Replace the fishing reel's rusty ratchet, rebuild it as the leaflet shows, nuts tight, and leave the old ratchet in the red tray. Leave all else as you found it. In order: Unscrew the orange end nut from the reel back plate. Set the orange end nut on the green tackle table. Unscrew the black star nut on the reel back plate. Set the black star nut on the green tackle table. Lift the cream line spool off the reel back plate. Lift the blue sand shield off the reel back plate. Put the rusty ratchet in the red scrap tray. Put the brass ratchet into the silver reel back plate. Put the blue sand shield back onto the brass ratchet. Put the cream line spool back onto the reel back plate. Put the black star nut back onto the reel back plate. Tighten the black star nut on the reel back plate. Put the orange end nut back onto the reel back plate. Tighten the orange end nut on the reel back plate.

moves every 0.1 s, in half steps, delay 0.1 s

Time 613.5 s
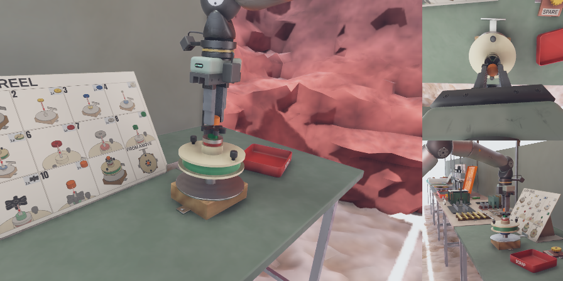C519 R502538386500600500560500580023e585462355

R499478497
R498468496500504500500
R495466497500514500500
R486476492500534500500
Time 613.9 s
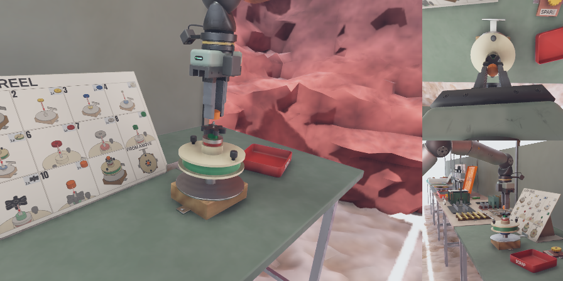C519 R501533385500600500562500578023e585460353

R477490484500554500500
R466496478500576500500
R460500474500592500500
R456504472500600500500
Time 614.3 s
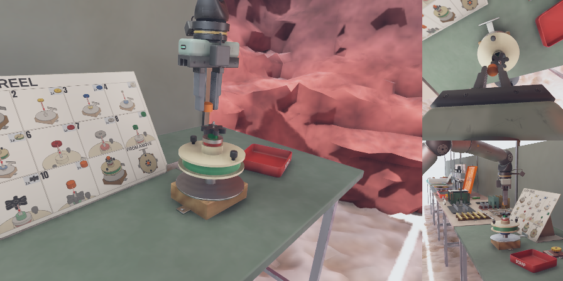C519 R495530381500600500591500540023e578459348

R454512471500604500500
R454530471500604500500
R455550469500604500500
R455572469500604500500e453522489
